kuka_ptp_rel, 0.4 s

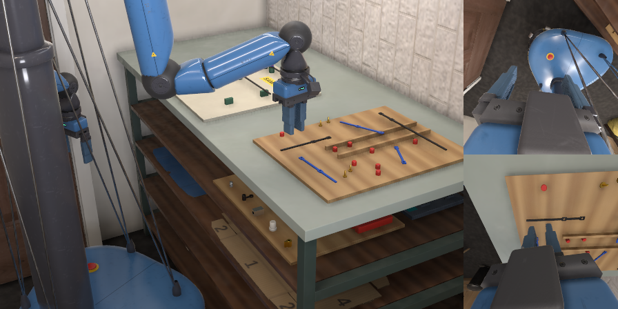R joints 52 -1 114 1 -113 -125, 288 -479 847, 1 1 -100, 96 -29 1, 22. L joints 0 -37 99 0 -61 0, 150 216 628, 0 0 -100, 0 -100 0, 94. Torso joints 683. Base. Camera -894 -1244 1508, 69 56 -46, 62 -79 -4

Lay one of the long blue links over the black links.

R: PTP_REL {A1 10.49, A2 4.26, A3 -6.65, A4 -0.34, A5 2.54, A6 -6.93}
L: PTP_REL {A1 0.10, A2 0.01, A3 -0.01, A4 0.01, A5 0.00, A6 -0.10}
